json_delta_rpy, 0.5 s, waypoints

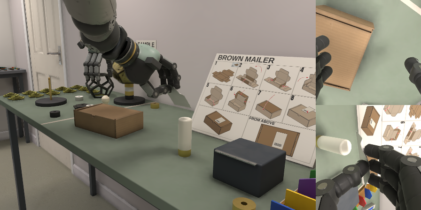R 606 -182 204, 80 23 -55, 52 17 84, 0, tips 0 -8 144, 23 4 146, 0 6 147, -23 3 145. L 575 272 180, 0 -1 -100, 78 63 0, 100, tips 0 59 145, 23 -58 147, 0 -58 146, -23 -58 146. Base. Camera 245 -793 322, 46 86 -23, 88 -48 0

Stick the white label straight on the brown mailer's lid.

{"right": {"position": {"x": -19.1, "y": 126.0, "z": -9.2}, "rotation": {"roll": -0.1, "pitch": 0.8, "yaw": 2.7}, "thumb": {"thumb_x": 0.0, "thumb_y": 3.6, "thumb_z": -1.7}, "index": {"index_x": 0.0, "index_y": 0.5, "index_z": -0.7}, "middle": {"middle_x": 0.0, "middle_y": -4.3, "middle_z": -1.6}, "ring": {"ring_x": 0.0, "ring_y": 0.4, "ring_z": -0.3}}, "left": {"position": {"x": 0.2, "y": 0.2, "z": -0.2}, "thumb": {"thumb_x": 0.0, "thumb_y": -0.4, "thumb_z": 0.6}, "index": {"index_x": 0.0, "index_y": 0.0, "index_z": -0.2}, "middle": {"middle_x": 0.0, "middle_y": -0.1, "middle_z": -0.1}, "ring": {"ring_x": 0.0, "ring_y": -0.1, "ring_z": -0.1}}, "base": {"forward": -0.1, "left": 0.0, "turn_left": 0.0}}
